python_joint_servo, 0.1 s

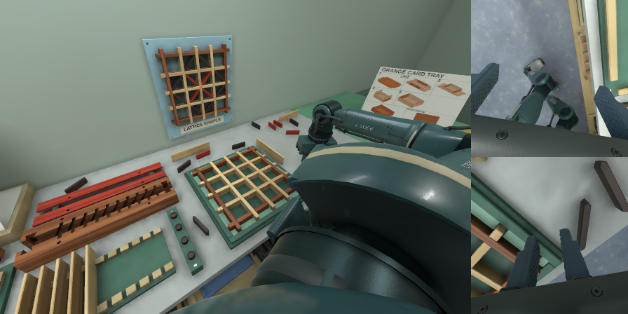R joints 95 121 -101 105 -94 84 33, 192 -602 72, 1 0 -100, -75 -66 -1, 25. L joints 101 94 -95 128 -87 95 81, 308 387 146, 0 0 -100, 72 -69 0, 110. Torso joints 402. Base. Head -50 38. Camera 84 -66 492, 51 -60 -62, -77 -64 0
right.servo_j([1.663, 2.115, -1.760, 1.838, -1.641, 1.469, 0.583])
right.gripper.move(0.025)
left.servo_j([1.762, 1.634, -1.653, 2.234, -1.516, 1.664, 1.413])
left.gripper.move(0.110)
torso.move(0.402)
base.move(0.000, 0.000, 0.000)
head.move(-0.873, 0.663)

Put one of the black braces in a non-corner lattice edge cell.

right.servo_j([1.665, 2.198, -1.785, 1.827, -1.663, 1.448, 0.676])
left.servo_j([1.759, 1.633, -1.656, 2.234, -1.520, 1.659, 1.413])
torso.move(0.404)
